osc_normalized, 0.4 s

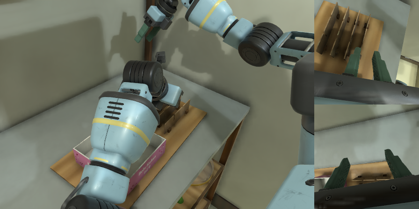R 736 -201 248, 41 33 -85, 25 -94 -24, 70. L 487 -87 154, 14 -67 -73, -96 -26 5, 24. Base. Camera 140 345 559, 54 -58 -61, -70 -71 6

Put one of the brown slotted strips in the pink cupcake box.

[-0.002, -0.004, 0.000, 0.000, 0.000, 0.000, -0.27, 0.127, -0.381, -0.120, 0.225, 0.012, -0.077, 0.56, 0.000, 0.000, 0.000]
